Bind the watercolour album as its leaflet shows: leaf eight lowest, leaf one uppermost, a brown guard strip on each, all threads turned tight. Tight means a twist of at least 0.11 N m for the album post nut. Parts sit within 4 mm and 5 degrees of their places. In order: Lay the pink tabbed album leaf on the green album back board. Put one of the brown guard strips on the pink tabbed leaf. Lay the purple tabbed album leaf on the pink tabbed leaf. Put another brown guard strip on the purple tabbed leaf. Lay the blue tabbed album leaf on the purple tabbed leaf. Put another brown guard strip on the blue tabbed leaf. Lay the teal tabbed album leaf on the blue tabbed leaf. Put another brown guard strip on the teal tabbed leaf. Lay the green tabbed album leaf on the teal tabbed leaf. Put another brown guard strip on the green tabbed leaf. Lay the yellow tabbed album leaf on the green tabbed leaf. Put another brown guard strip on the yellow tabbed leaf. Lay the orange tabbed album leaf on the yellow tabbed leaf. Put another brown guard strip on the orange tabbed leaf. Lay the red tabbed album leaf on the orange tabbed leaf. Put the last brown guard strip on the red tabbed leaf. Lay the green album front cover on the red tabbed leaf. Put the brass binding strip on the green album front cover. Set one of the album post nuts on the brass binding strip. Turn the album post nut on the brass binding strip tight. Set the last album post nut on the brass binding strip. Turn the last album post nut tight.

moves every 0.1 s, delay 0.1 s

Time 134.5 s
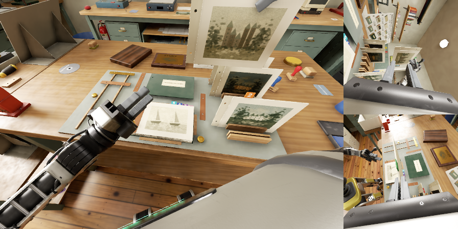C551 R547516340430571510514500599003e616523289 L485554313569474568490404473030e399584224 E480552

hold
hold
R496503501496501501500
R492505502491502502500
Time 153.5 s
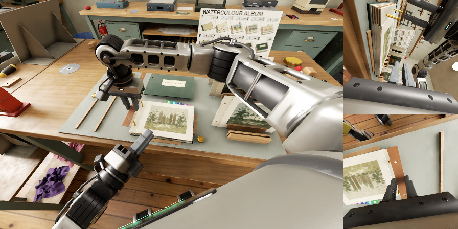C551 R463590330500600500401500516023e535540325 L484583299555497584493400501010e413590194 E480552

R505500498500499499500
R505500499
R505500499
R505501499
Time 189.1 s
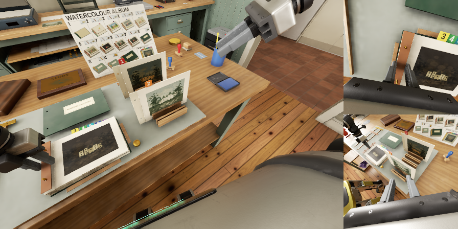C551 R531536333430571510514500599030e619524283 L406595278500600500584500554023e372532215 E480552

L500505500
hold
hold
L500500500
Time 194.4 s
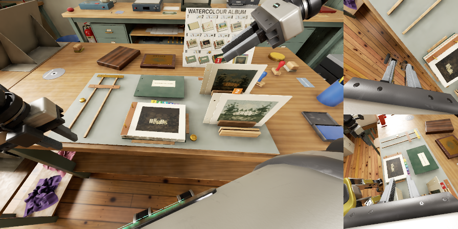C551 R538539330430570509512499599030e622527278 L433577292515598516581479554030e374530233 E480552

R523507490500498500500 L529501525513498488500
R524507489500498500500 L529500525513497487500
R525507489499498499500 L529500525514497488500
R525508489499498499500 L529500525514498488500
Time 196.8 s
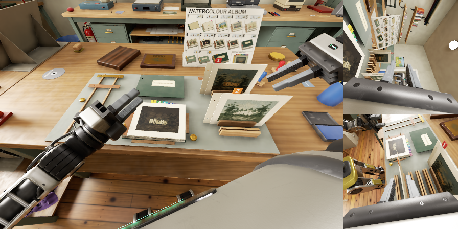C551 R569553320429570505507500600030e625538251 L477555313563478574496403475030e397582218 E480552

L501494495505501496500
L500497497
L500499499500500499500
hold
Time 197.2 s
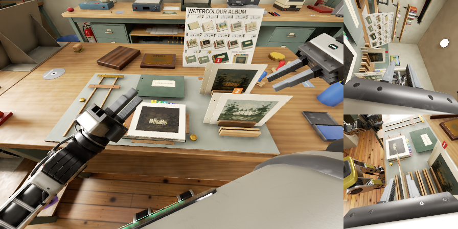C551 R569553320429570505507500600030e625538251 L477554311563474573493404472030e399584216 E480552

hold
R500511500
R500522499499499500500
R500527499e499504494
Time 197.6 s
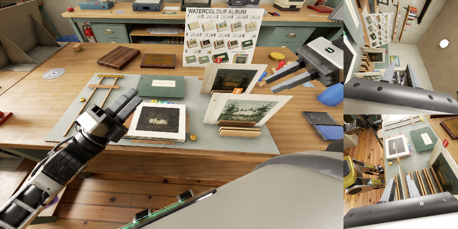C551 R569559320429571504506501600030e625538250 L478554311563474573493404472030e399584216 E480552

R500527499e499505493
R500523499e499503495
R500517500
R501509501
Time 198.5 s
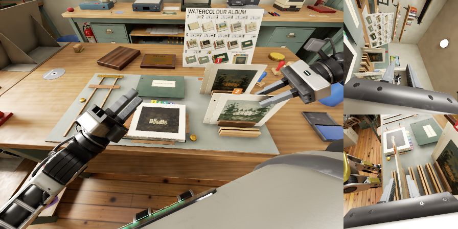C551 R569569320429571504506501600028e624540248 L478554311563474573493404472030e399584216 E480552

hold
hold
R500499500
R500492500
R500483500
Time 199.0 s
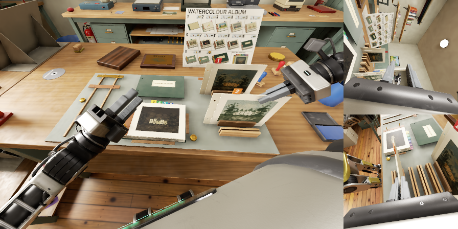C551 R569568320429571504506501600003e624540248 L478554311563474573493404472030e399584216 E480552

R498472500
R495464500
R486461501e501497516
R476461501
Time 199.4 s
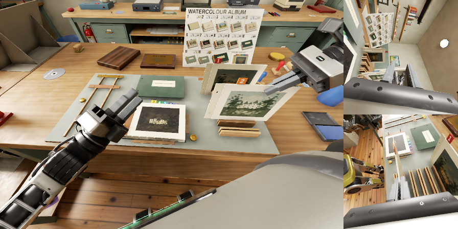C551 R567555320429571504506501600003e625538253 L478554311563474573493404472030e399584216 E480552

R471461502
R469462502
R469462502
R470463502
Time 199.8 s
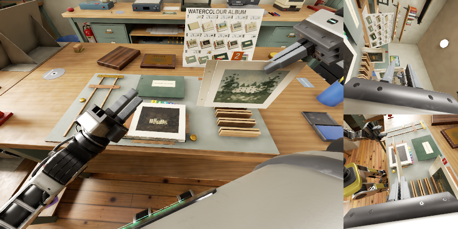C551 R553536321430571504506501600003e624533265 L478554311563474573493404472030e399584216 E480552

R472465502
R474468501
R478473501
R481477501
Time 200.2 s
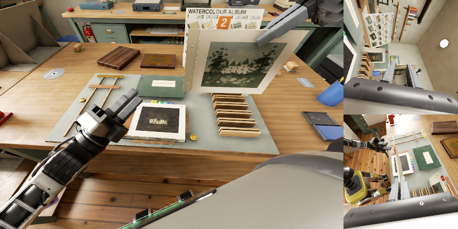C551 R542523321430571503506501600003e621526278 L478554311563474573493404472030e399584216 E480552

R485482501
R489487501
R495493501
R499497500
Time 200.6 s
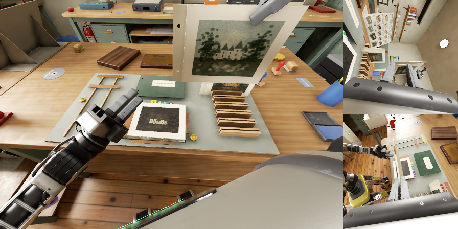C551 R537516322429571504506501600003e619522284 L478554311563474573493404472030e399584216 E480552

hold
R500500500
hold
R497503503496501500500
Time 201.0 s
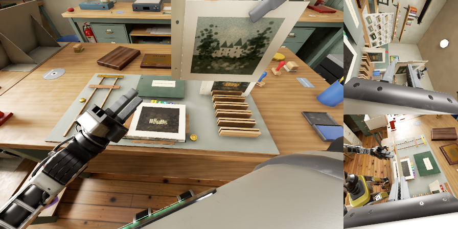C551 R536516322429571503506501600003e619522284 L478554311563474573493404472030e399584216 E480552

R493505507492502501500
R489507511488502502500
R486509513485502503500
R485509514483502503500
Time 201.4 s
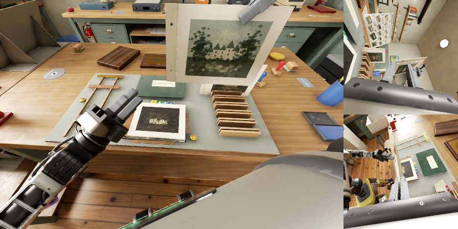C551 R531519327427568491508522597003e616521289 L478554311563474573493404472030e399584216 E480552

R485509514483502503500
R485509514483503503500
R485509514483503503500e489495515
R484509514482503503500e488496516
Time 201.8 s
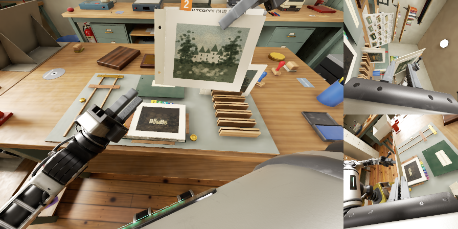C551 R524523333423560477510547588003e612519296 L478554311563474573493404472030e399584216 E480552

R484509514483502503500e488497515
R485511515483502503500e486500517
R485510515483503502500e486501516
R485512515482503502500
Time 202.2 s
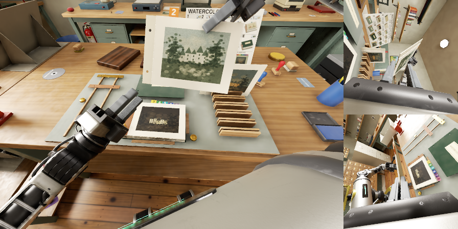C551 R517528340420549465511569571003e605518303 L478554311563474573493404472030e399584216 E480552

R485513515483503503500
R485514515483502503500
R485514515483502503500
R485514515483503503500
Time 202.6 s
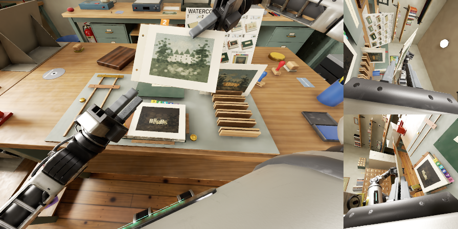C551 R512534346417536457510584553003e598521311 L478554311563474573493404472030e399584216 E480552

R487513514485503503500
R489511512487502502500
R490509509489501501500 L501499501
R492506507491501501500 L506497507
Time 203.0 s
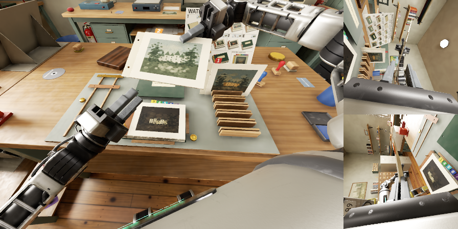C551 R506539351415525453508594534003e591525316 L478554312563474573493404472030e399584216 E480552

R495504506494501501500 L511495513
R498503503497501501500 L515494518
R499501501 L517493520
L517493518
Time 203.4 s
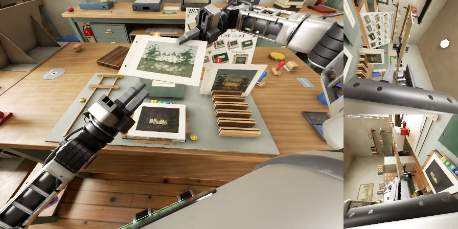C551 R505540353414521453508596528003e589526317 L485551320563474573492404472030e403587227 E480552

L514494516
L510495513
L508496509
L504499505
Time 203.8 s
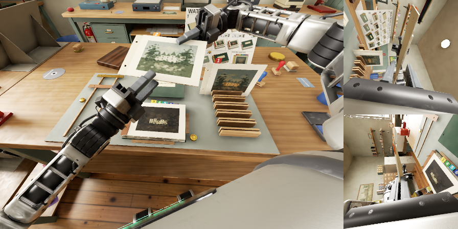C551 R505540353414521453508596528003e589526317 L489549325563474573493404472030e408587235 E480552

L501499501
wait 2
L500500500
hold
L500500500500500500470
hold
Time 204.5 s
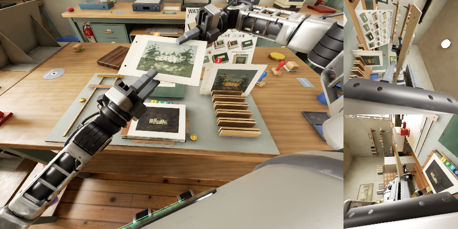C551 R505540353414521453508596529003e589526317 L489549325563474573493404472006e408587235 E480552

hold
hold
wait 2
R500500500500500500527
hold
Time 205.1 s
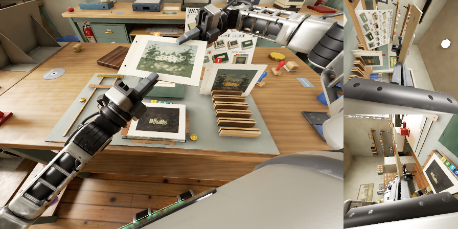C551 R505540353414521453508596528012e589526317 L489549325563474573493404472003e408587235 E480552

hold
L500499500501500500500
R506498503
R516496509 L500500500
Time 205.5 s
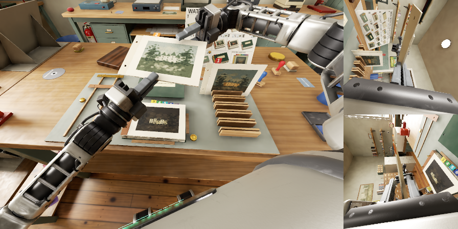C551 R507539354414521453508596528030e590526317 L489549325563474573493404472003e408587236 E480552

R526494513501499500500
R533492515503499500500
R528494509508499499500 L499503497499499500500
R515498497514498497500 L498509493497498499500
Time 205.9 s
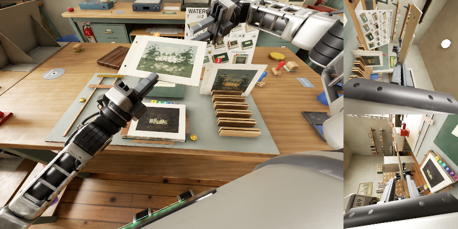C551 R519537358415526454508593537030e590525317 L489550324562475574493404473003e408588234 E480552

R504500488517497497500e515491489 L496515488495497499500
R501500486518497497500e516490488 L495520485494496500500
R501501487518498497500 L495524482493496500500
R501501487518498497500 L494528480491495499500
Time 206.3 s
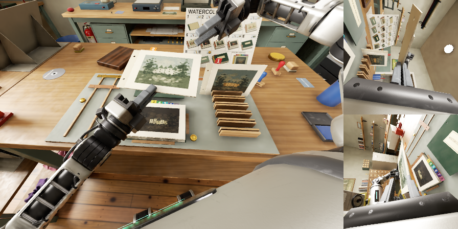C551 R520537353418540459510581558030e597522312 L487559318558481579494402482003e410592223 E480552

R501501487518497498500 L493529478491494499500
R502500487518497498500 L493529478491494499500
R502500488517498497500 L495528481492495499500
R502500488517498497500 L496528484494496499500
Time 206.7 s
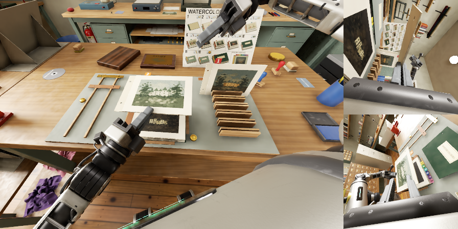C551 R520538348421554469511561578030e603521306 L484572309551492586494400495003e415594205 E480552

R501500488518498497500 L497526488495497499500
R501500488518498497500 L498524493497498500500
R502500488517497498500 L499521497
R502500488517497498500 L499518499
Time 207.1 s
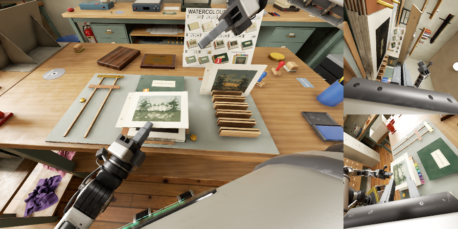C551 R521538342425564482510537592030e609521300 L483583305548496588493400500003e419593196 E480552

R501499489517498497500 L500514500
R501499489516498497500 L500510500500500500500
R501499490514498498500 L500507500
R501499492512498498500
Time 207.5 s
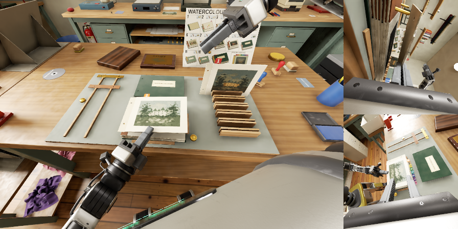C551 R521537337428570498507511599030e613521295 L483588305548497588493400500003e420594195 E480552

R501499494510498499500
R501500495508499499500
R501500497505499499500
hold
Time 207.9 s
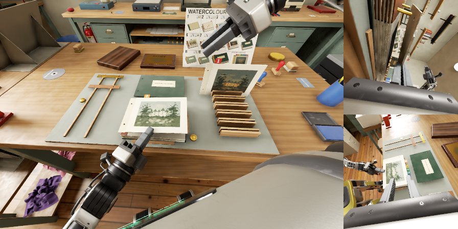C551 R522537335429571504506500600030e615522292 L483588305548497588493400500003e420594195 E480552

hold
L499501501
R500500499 L499502502
L499502502
L499502502
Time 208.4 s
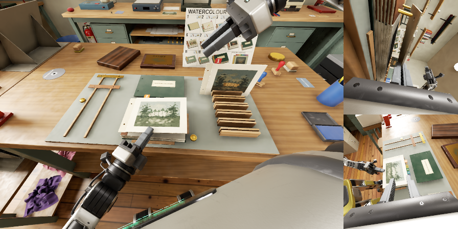C551 R522537335429571504505500600030e615522292 L483588306548497588493400500003e420594195 E480552

L499502502
L499503502
L500503501
L500503500
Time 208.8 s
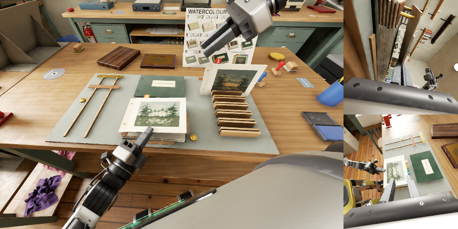C551 R522537335429571504505500600030e615522292 L482590307548497588493400500003e420594196 E480552

L500502500
hold
hold
L500504500
